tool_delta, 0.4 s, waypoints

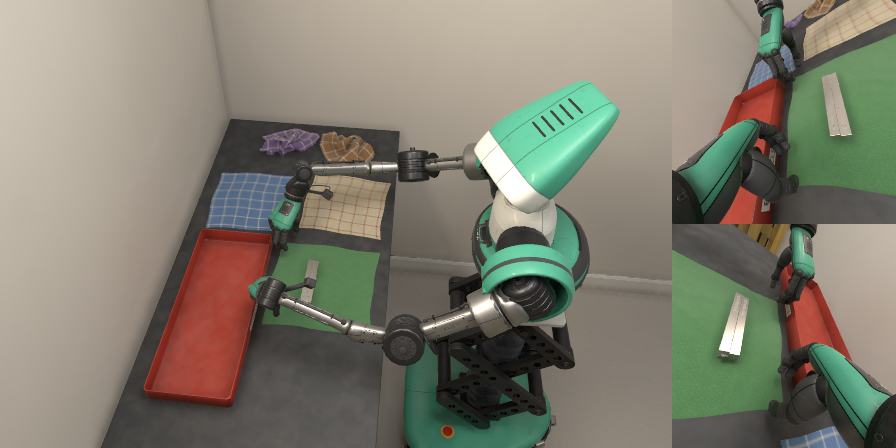R -144 1333 1159, 0 100 0, -54 0 -84, 41, tips 15 19 125, 23 75 125, 6 74 126, -10 40 66, -22 39 59. L -175 1327 919, 1 100 0, 34 0 -94, 39, tips 16 -20 124, 23 -74 125, 6 -74 125, -10 -40 66, -21 -40 59. Base. Camera 2229, 0 74 68, 100 0 0

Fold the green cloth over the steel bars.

R498504512501500499501t500500500i500500500m500500500r500500499l500500500 L497490524500500503502t500501500i500499500m500500500r500500501l500500501 B500500500
